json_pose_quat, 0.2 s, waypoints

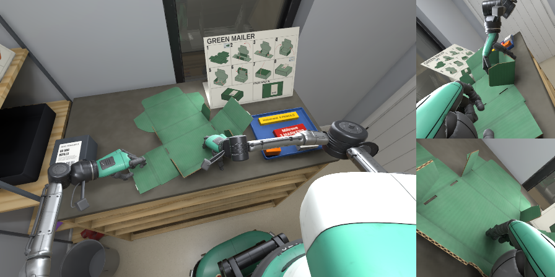R 490 22 18, -1 -1 -100, 98 19 -1, 96, tips 16 -12 123, 21 104 125, 4 106 125, -12 107 121, -28 103 103. L 520 298 52, 6 -40 -92, -15 90 -40, 19, tips 17 -23 106, 17 -71 108, 6 -44 74, -10 -40 66, -22 -39 60. Base. Camera 175 176 679, 51 -21 -84, -38 -93 1
{"right": {"position": [0.490, 0.022, 0.018], "rotation": [0.002, -0.637, -0.771, 0.007], "gripper": 0.096, "thumb": [0.016, -0.012, 0.123], "index": [0.021, 0.104, 0.125], "middle": [0.004, 0.106, 0.125], "ring": [-0.012, 0.107, 0.121], "little": [-0.028, 0.103, 0.103]}, "left": {"position": [0.520, 0.298, 0.052], "rotation": [0.016, -0.082, 0.975, -0.204], "gripper": 0.019, "thumb": [0.017, -0.023, 0.106], "index": [0.017, -0.071, 0.108], "middle": [0.006, -0.044, 0.074], "ring": [-0.010, -0.040, 0.066], "little": [-0.022, -0.039, 0.060]}, "base": [0.000, 0.000, 0.000]}

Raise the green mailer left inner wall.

{"right": {"position": [0.488, 0.023, 0.010], "rotation": [0.015, -0.632, -0.774, 0.020], "thumb": [0.015, -0.013, 0.123], "index": [0.022, 0.105, 0.125], "middle": [0.007, 0.104, 0.127], "ring": [-0.012, 0.107, 0.122], "little": [-0.028, 0.104, 0.102]}, "left": {"position": [0.519, 0.315, 0.032], "rotation": [0.011, -0.083, 0.988, -0.131], "little": [-0.021, -0.039, 0.060]}}
